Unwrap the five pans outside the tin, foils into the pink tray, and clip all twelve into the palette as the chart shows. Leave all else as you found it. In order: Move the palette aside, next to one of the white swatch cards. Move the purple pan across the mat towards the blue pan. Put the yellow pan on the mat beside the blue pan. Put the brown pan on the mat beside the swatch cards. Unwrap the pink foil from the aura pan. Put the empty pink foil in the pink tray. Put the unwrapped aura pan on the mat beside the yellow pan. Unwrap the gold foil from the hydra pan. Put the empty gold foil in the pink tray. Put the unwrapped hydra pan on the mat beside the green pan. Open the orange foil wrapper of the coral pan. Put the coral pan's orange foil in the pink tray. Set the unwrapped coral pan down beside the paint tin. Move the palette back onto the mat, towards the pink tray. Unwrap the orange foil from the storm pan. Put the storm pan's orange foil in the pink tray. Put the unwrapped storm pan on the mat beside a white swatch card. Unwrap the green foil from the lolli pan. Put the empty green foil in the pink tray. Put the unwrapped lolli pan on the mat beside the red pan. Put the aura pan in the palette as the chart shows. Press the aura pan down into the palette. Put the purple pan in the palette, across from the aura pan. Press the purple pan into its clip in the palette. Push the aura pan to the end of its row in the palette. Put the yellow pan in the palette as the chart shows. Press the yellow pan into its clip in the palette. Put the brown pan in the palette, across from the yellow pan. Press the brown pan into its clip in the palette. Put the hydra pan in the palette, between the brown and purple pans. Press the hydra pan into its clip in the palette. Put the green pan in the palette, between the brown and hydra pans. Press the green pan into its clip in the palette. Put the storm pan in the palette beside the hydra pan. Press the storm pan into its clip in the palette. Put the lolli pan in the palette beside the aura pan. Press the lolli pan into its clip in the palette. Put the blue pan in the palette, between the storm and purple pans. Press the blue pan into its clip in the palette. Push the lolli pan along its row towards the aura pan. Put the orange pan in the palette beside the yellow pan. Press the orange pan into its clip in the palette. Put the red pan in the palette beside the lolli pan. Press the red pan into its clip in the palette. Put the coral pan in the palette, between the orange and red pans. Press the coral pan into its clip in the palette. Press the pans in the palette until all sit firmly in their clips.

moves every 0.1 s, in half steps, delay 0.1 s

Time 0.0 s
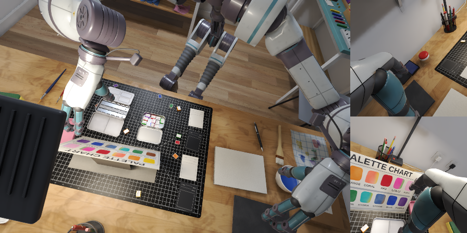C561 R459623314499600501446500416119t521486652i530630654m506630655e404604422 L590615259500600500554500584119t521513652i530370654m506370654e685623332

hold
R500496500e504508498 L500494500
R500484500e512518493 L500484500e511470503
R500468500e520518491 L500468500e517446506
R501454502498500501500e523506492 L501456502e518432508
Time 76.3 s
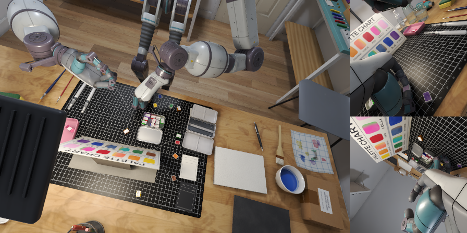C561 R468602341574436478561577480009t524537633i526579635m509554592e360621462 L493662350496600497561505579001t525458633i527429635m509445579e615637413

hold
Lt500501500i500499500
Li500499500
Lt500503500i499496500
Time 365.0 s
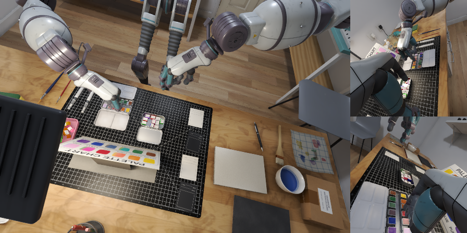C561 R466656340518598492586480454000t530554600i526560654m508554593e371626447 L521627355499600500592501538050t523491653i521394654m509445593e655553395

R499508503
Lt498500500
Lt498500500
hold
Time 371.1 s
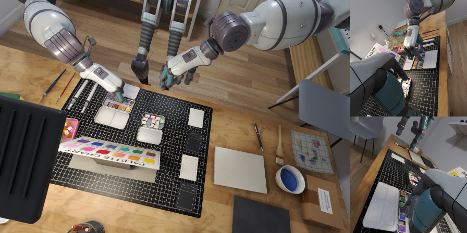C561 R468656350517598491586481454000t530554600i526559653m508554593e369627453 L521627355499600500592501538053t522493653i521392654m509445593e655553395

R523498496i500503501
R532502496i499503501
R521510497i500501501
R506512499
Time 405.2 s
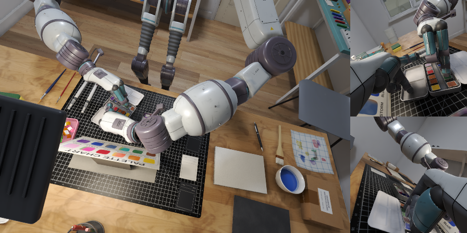C561 R475656345546582466566443451000t530554600i526560654m509555593e369631467 L468658320484596522595521478000t583393603i525436655m508445593e593588356

Lt449556492i500501500
Lt449556492i500502500
Lt451555493
R500502496 Lt449556492i501503499
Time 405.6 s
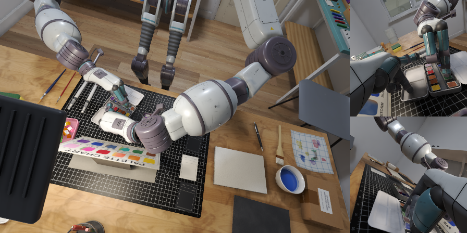C561 R475656345546582466566443451000t530554600i526560654m509555593e369631467 L467658320484596522595521478000t583393603i525436655m508445593e593588356

Lt451555493i501505498
Lt451555490
Lt456553485i500506498
Lt460551485
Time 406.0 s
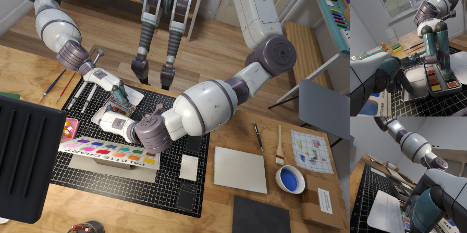C561 R475656344546582466566443451000t530554600i526560654m509555593e369631467 L467658320483596522595522478000t575396612i525436655m508445593e593588356

R499502498 Lt460553483i500507498
Lt458553485i500507497
Lt456554492i500508497
Lt454554493
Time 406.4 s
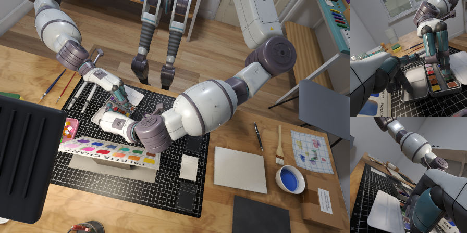C561 R475656344546582466566443451000t530554600i526560654m509555593e369631467 L467658320483596522595522478000t582393604i525436655m508445593e593588356

Lt454555494i500509497
Lt452557492
R502504499 Lt452556492i501509496
R501508497 Lt453555493i501510496
R501510497 Lt454555493
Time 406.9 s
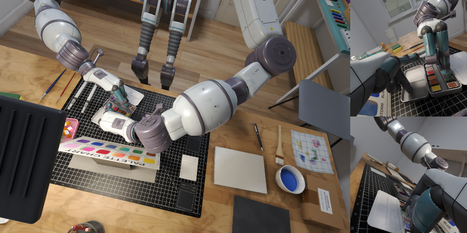C561 R475656344546582466566443451000t530554600i526560654m509555593e369631467 L467658320483596522595522478000t582393603i525437655m508445593e593588356

R499508498 Lt453555493i500502499
R500508500 Lt452557492i501509497
Lt451557492i500503499
R502506499 Lt453555493i502511496
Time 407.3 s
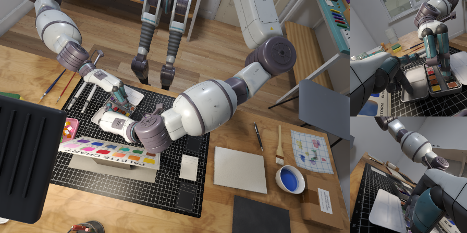C561 R475657344546582466566443451000t530554600i526560654m509555593e369632468 L467658320484596522595521478000t582393603i525438654m508445593e593588356

R503506496 Lt453555493
Lt453555493
R503506496 Lt451557492i501507498
R504506498 Lt452556492
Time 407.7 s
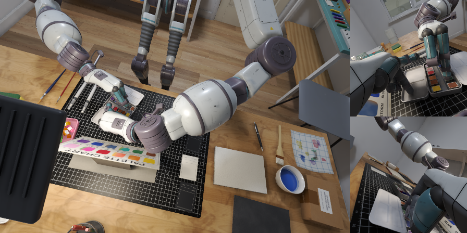C561 R475657344546582466566443451000t530554600i526560654m509555593e369632467 L467658320484596522595521478000t582393603i526439654m508445593e593588356

Lt452555493i502508497
Lt452555492i502511496
Lt452555493
Lt452555493i502511495
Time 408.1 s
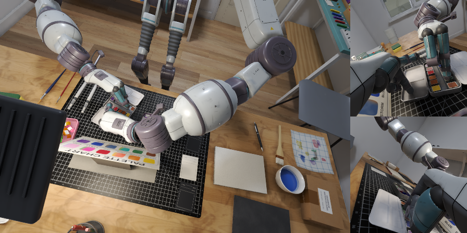C561 R476657344546582466566443451000t530554600i526560654m509555593e370632467 L467658320484596522595521478000t582393603i526439654m508445593e593588356

Lt450557492i502510496
Lt452555493
Lt452555493i501507497
Ri500499499 Lt452555492i501508497
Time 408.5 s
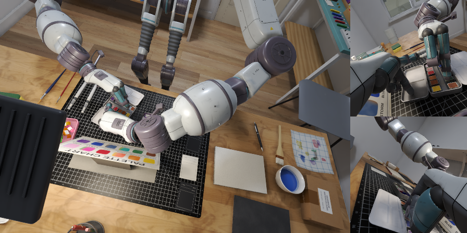C561 R476657344546582466566443451000t530554600i526560654m509555593e370632467 L467658320484596522595521478000t582393603i527441653m508445593e593588356

Lt452555493
Lt450557492i501507497
Ri499500500 Lt450557492i502508496
Ri500501500 Lt454554491i501509496
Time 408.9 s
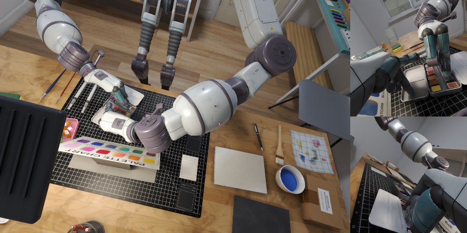C561 R476657344546582466566443451000t530554600i526559653m509555593e370632467 L467658320484596522595521478000t580394605i526441653m508445593e593588356

R503508496i499500500 Lt459552486i500506498
R505508497i500499500 Lt459552487i499505499
Lt456553492i500506498
R505508497 Lt452556492i500509497
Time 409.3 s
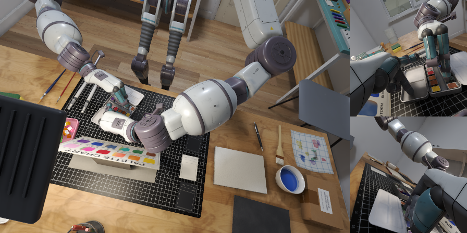C561 R476657344546582466566443451000t530554600i526560654m509555593e370632467 L467658320484596522595521478000t582393604i526442653m508445593e593588356

Lt452556492
Lt453555493i501508496
R504508498 Lt453555493
R505508497 Lt453555493
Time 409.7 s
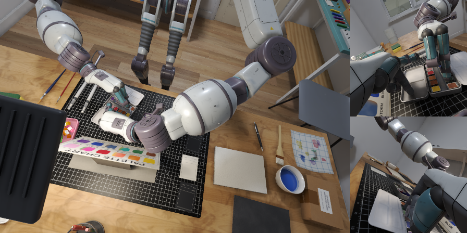C561 R476657344546582466566443451000t530555600i526559653m509555593e370632467 L467658320484596522595521477000t582393603i526442653m508445593e593588356

Lt451556492i500505498
Ri500499500 Lt453555492i500504499
Lt453555493
Ri499500500 Lt453555493i501506498
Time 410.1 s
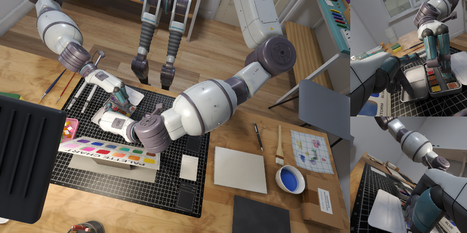C561 R476657344546582466566443451000t530555600i526559653m509555593e370632467 L467658320484596522595521478000t582393603i526442653m508445593e593588356

Ri499500500 Lt452555493i501508497
Ri499500500 Lt451556492
Ri500500499 Lt450557492i502508497
Ri500499500 L502514499t452556492i502507497
Lt452555493
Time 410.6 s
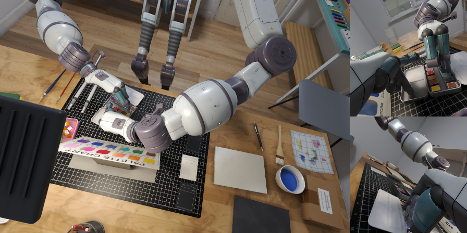C561 R477657344546582466566443451000t530555600i526560654m509555593e370632467 L468658320484596522595521478000t582393603i526443653m508445593e593588356

Ri499503501 Lt452555493
Ri499500500 L503512501t452555493i502510496
R502502499i500499500 L504496503t450557492i501507497
R502496499i499500500 L506476503t451557492i500510495
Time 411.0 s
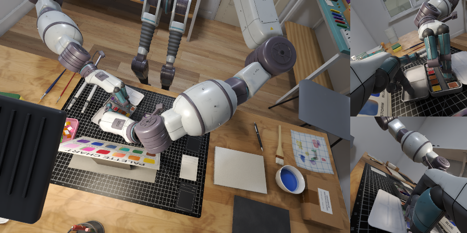C561 R477657344546582466566443451000t530555600i526560654m509555593e370632467 L467658319484596522595521478000t582393603i528443653m508445593e593588356

R502488499i500499500 L522450502t453555493i497501499e528470501
R502482499 L546434500t454554493i496492502e547460506
R502484499 L570430503t454555493i497490504e565460514
R503492501 L583436505t452556492i498490503e574464523
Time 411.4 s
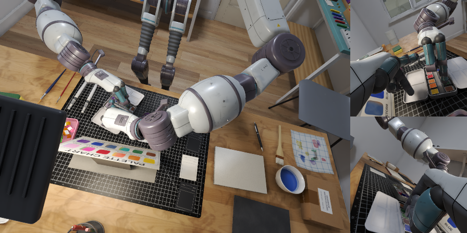C561 R477655343546582466566443451000t530555600i526560654m509555593e370632466 L472649320485596522595520477000t582393603i526442653m508445593e599583356

R500498500 L587444513499494498500t452556492i499497501e585462531
R499498498501500502500 L589448524497488495500t453555493e593458540
R504500500507504508500 L588460543495480491500t453555493i499499500e605452554
R512496498513508516500 L586466553493472488500t453555493e608446564
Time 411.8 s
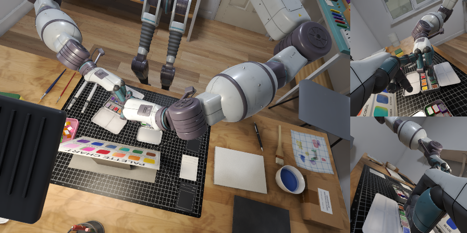C561 R477654343546582467566443451000t530555600i526559653m509555593e370631466 L490637322485597520596519481000t582393603i525433656m508445593e616575363

R517496498519512522500 L587474562491468487500t451557492i500498500e606446572
R518496495520514523500 L585476563491466487500t451557492e600448577
R517496493521514525500 L584474561491466487500t452555493e590450580
R515496494522514524500 L581474560491466489500t450557492e584456586
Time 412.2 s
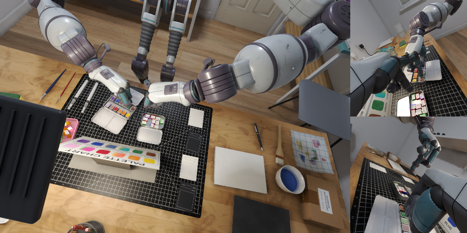C561 R479654343532591474568458440000t530555600i526559654m509555593e374634460 L508631334491599510600509502000t582393603i525432656m508445593e638564377

R513496495519512522500 L575476557491470489500t452555493e570466582
R511498496515510519500 L566480550494474489500t453555490e556472572
R505498497509506511500 L551484538495480491500t457553485i499499500
L534490525496486493500t459552484i499499499
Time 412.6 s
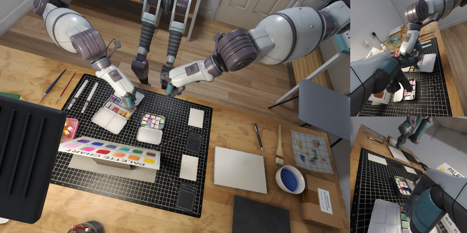C561 R481653342516597484567477430000t530555600i526559654m509555593e380636451 L524626345497600502597502524000t575396611i524432656m508445593e653556394

R499502498501500502500 L517496514t460552484i499502499
L505498504501498497500t462550486
R500502500 L502502499t460552485i498503498
Lt459553487i497499499
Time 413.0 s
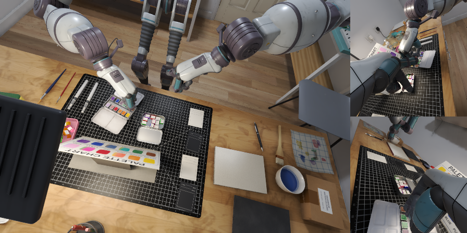C561 R481653342514598485567480429000t530555600i526559654m509555593e381636449 L528625348500600500595500530000t577395609i524432656m508445593e657554400

L500500500500500500500t457553493i497500499
Lt456553494
L500500500t456554494i498499499
R501500502 Lt454556492
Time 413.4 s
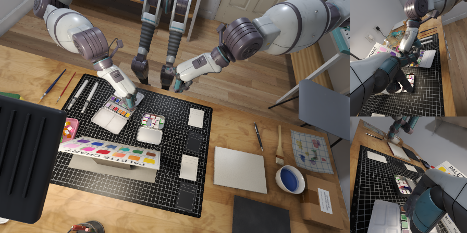C561 R481653342514598485567480429000t530555600i526559654m509555593e381636449 L528625348501600500595499530000t582393603i525433656m508445593e657554399

Lt455555493
Lt454555493
Lt455555493
Lt454555493i499499499
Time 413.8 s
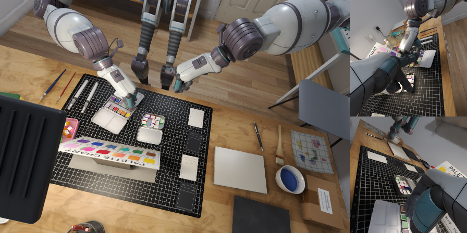C561 R481653342514598485567480429000t530555600i526559654m509555593e381636449 L529625348501600500595499530000t582393603i525433656m508445593e657554399

Lt454555494i499498500
Lt454555507i498487501m500500506
Lt453563528i498469503m499496527
Lt452576538i501447499m498469552
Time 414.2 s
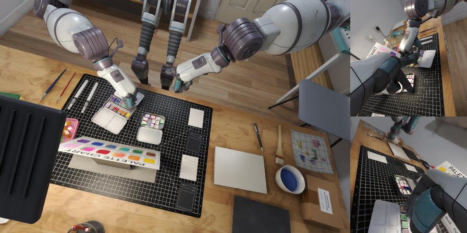C561 R481653342514598485567480429000t530555600i526559654m509555593e381636449 L528625348501600500595499530000t578395608i524427657m508446597e657554399

Lt451599543i502450496m498439553
Lt447622545i501468496m499431532
Lt444629546i500480495
Lt446629546i501489496m500479499
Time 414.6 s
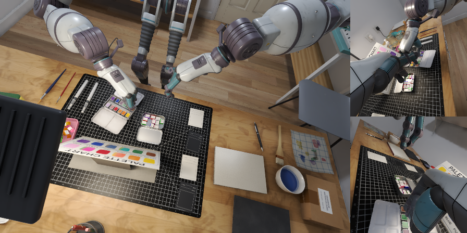C561 R481653342514598485567480429000t530555600i526559654m509555593e381636449 L528625348501600500595499530000t582391601i525377655m506382656e657554399

Lt446628544
Lt444626544i501496499
Lt446626543m500499500
Lt449625543i501499500
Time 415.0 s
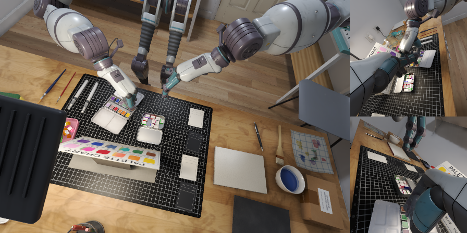C561 R481653342514598485567480429000t530555600i526559654m509555593e381636449 L528625348501600500595499530003t580393605i526369652m506370654e657554399

Lt445630541
Lt444630541i501499500
Lt449625543i501499499
Lt447624542i501499500
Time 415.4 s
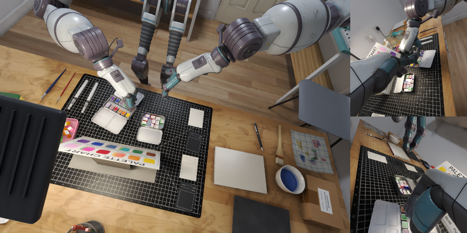C561 R481653342514598485567480429000t530555600i526559654m509555593e381636449 L528625348501600500595499530004t578393606i527368653m506369654e657554399

R499500498 Lt449628541
R496500497500498500500 Lt446629542i501496499
R496506497 Lt445628542
R497514499 Lt444631541
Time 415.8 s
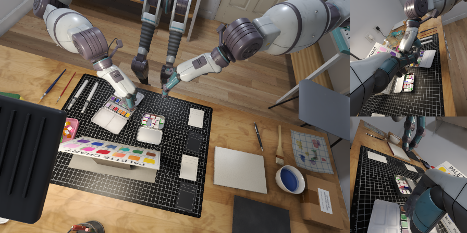C561 R480653342514598485568480429000t530555600i526559654m509555593e381636449 L529625348501600500595499530003t579392605i528369653m506369654e657554399

R501518502 Lt448628542
R501516502 Lt449627541
R500502500 Lt446628541
R500484500 Lt449626543
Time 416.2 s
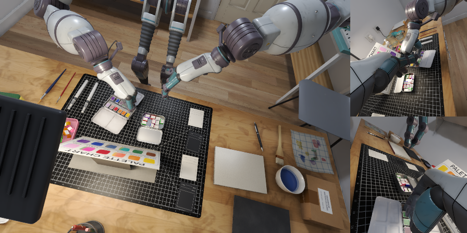C561 R480656342514598485568480429000t530555600i526559653m509555593e381637450 L528625348501600500595499530003t579392605i528368653m506369654e657554399

R489480476 Lt448626543i501499500
R475488447 Lt446628541
R474504448 Lt445629542
R486514474 Lt449626543
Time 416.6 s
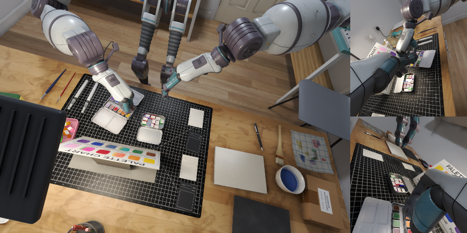C561 R477653336514598485568480429000t530555600i526559653m509555593e381635446 L529625348501600500595499530003t579393605i529369653m506369654e657554399

R497516495500500500500 Lt446627542
R501516502 Lt445627542
R501502502 Lt449628542
R498484501 Lt446625542
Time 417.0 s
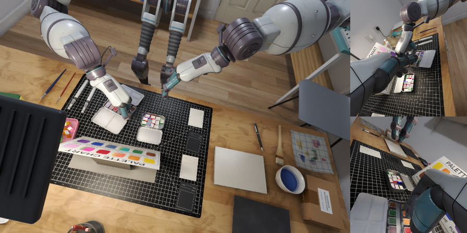C561 R477656334514598486568480429000t530555600i526559654m509555593e381635445 L528625348501600500595499530003t578393606i529369653m506369654e657554399

R487480505 Lt449626542
R473488513 Lt445626542
R474502514 Lt449628542
R486512508 Lt448626543
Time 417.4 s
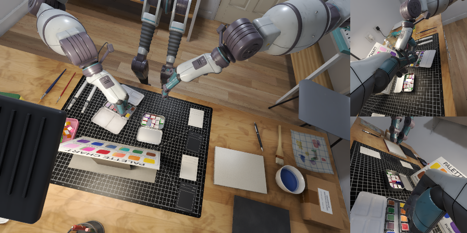C561 R473653336514598486568480429000t530555600i526560654m509555593e378633446 L529625348501600500595499530003t578393606i529369653m506370654e657554399

R496518500 Lt446626542
R502518499 Lt448628542
R502502499 Lt448628542
R501484502 Lt446627542
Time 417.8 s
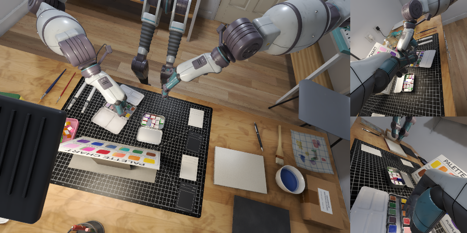C561 R472656336514598486568480429000t530555600i526559653m509555593e377633449 L529625348501600500595499530003t579393605i529369653m506370654e657554399

R488480507 Lt444627543
R473488513 Lt445627543
R473504513 Lt449628541
R486512508 Lt446629540
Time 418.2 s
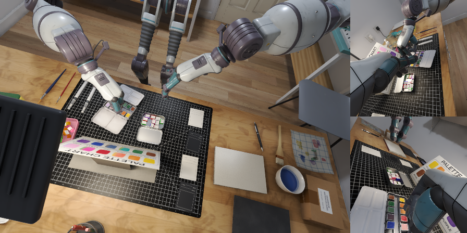C561 R469653338514598486568480429000t530555600i526559653m509555593e375632450 L529625348501600500595499530003t578393606i529369653m506370654e657554399

R496516502 Lt450624542
R502516499 Lt449625543
R502502499 Lt447628541
R500484500 Lt444627543
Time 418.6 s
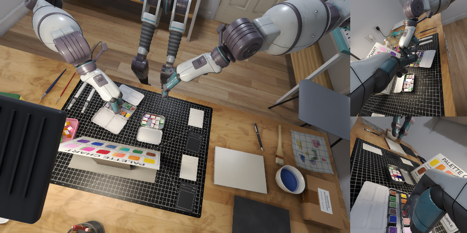C561 R468656338514598486568480429000t530555600i526559653m509555593e374632452 L529625348501600500595499530003t579392605i529369653m506370654e657554399

R487480505 Lt445627543
R473488513 Lt449625543
R474502514 Lt445630539
R486512508 Lt445628541
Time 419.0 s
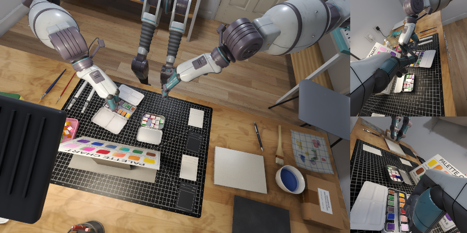C561 R464653340514598486568480429000t530555600i526559653m509555593e372630453 L529625348501600500595499530003t579393605i529369653m506370654e657554399

R498518501 Lt448626542
R500518500 Lt450625541
R500502500 Lt446629540
R500482500 Lt445628542
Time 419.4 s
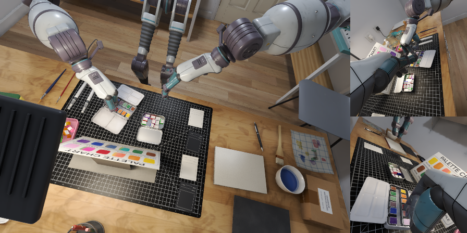C561 R464656340514598486568480429000t530555600i526559653m509555593e371630455 L529625348501600500595499530003t579392605i529369653m506370654e657554399

R489480504 Lt448626543
R473488513 Lt446626541
R472504515 Lt446630540
R486512508 Lt445630541i501498499
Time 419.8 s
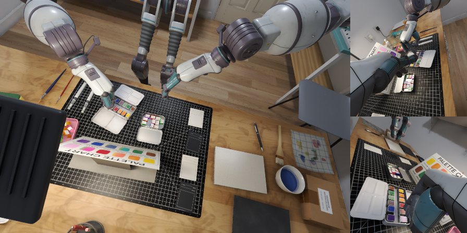C561 R460653342514598486568480429000t530555600i526559653m509555593e369628456 L529625348501600500595499530003t578393606i529369653m506370654e657554399

R498518501 Lt445628540
R501516497 Lt448626541
R500502500 Lt447628540
R498482501 Lt446628540
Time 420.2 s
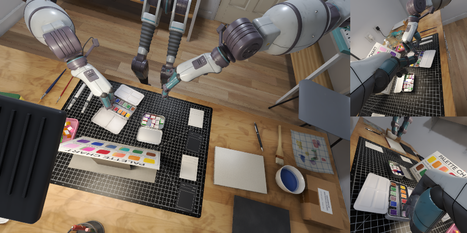C561 R460656342514598486568480429000t530555600i526559653m509555593e368628458 L529625348501600500595499530002t577393607i530371654m506370654e657554399

R500480500 Lt447626541
R499488498 Lt447628540
Lt446628540
Lt448626541
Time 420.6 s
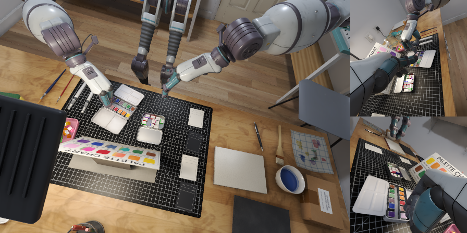C561 R459653342514598486568480429000t530555600i526559653m509555593e367627458 L528625348501600500595499530002t577393607i530371654m506370654e657554399

Lt447628540
Lt445628540
Lt447626541
R495500503 Lt447628540
R484500509 Lt446628539
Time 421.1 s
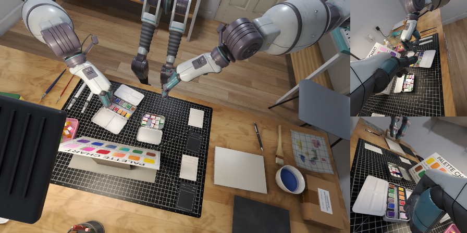C561 R459653342514598486568480429000t530555600i526559653m509555593e367627458 L528625348501600500595499530002t576393608i530371654m506370654e657554399

R476504511 Lt448628540
R484512509 Lt447627540
R495518503 Lt446627540
R500518500 Lt447628540
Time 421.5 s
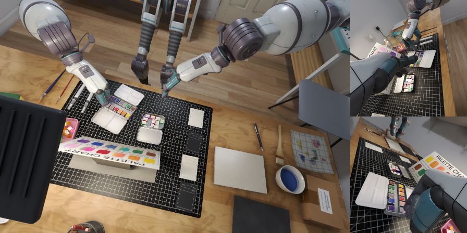C561 R456654344514598486568480429000t530555600i526559653m509555593e365626461 L528625348501600500595499530002t577393606i530371654m506370654e657554399

Lt447627540
R500490500 Lt446627540
R505480513 Lt448628540
R520484539 Lt447627540
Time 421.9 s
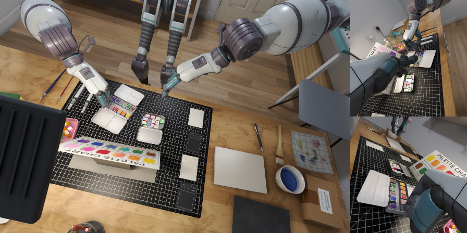C561 R456655344514598486568480429000t530555600i526559653m509555593e365626461 L529625348501600500595499530002t577393607i530371654m506370654e657554399

R528498555 Lt446627540
R520510539 Lt447628540
R507514512 Lt447627540
R500518500 Lt446627540
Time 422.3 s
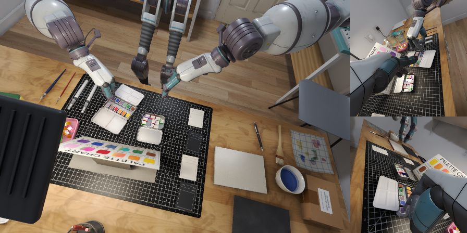C561 R460654352514598485568480429000t530555600i526559653m509555593e365626466 L529625348501600500595499530002t577393607i530371654m506370654e657554399

R499510498 Lt448628540
R500490500 Lt447627540
R505480497 Lt446627540
R519484489 Lt447628540
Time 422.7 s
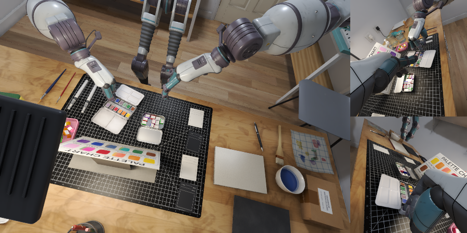C561 R460655352514598486568480429000t530555600i526559653m509555593e365627466 L528625348501600500595499530002t577393606i530371654m506370654e657554399

R526498486 Lt447627540
R519510489 Lt446627540
R507516496 Lt448628540
R501518502 Lt447627540
